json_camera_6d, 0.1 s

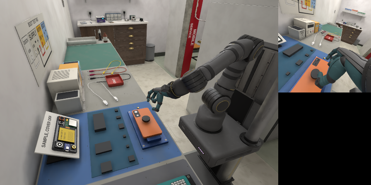R 44 56 641, -48 81 33, -30 -51 80, 30, tips 13 10 91, 13 69 91, 6 36 62. Base. Camera 503, 1 -84 -54
{"arm": {"position": [0.044, 0.056, 0.641], "rotation": [-0.820, -0.288, -0.494, -0.304, -0.512, 0.804], "gripper": 0.030, "thumb": [0.013, 0.010, 0.091], "index": [0.013, 0.069, 0.091], "middle": [0.006, 0.036, 0.062]}, "base": [0.000, 0.000, 0.000]}

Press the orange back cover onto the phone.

{"arm": {"position": [0.046, 0.050, 0.637], "rotation": [-0.821, -0.288, -0.493, -0.303, -0.513, 0.803], "gripper": 0.030, "thumb": [0.012, 0.010, 0.091], "index": [0.013, 0.069, 0.091], "middle": [0.006, 0.036, 0.062]}, "base": [0.000, 0.000, 0.000]}
